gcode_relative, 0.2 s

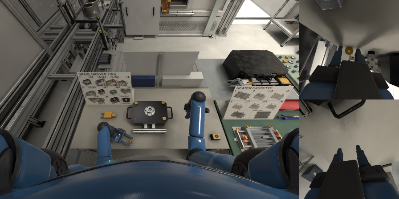R 451 -279 139, 0 0 -100, 97 -25 0, 44. L 285 151 20, -25 -69 -68, 94 -34 0, 42. Base. Head 0 58. Camera 99 0 906, 53 0 -85, 0 -100 0

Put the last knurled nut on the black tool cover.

T2 G91 G1 X0.0 Y0.0 Z0.0 A0.0 B0.0 C0.0 S11.6
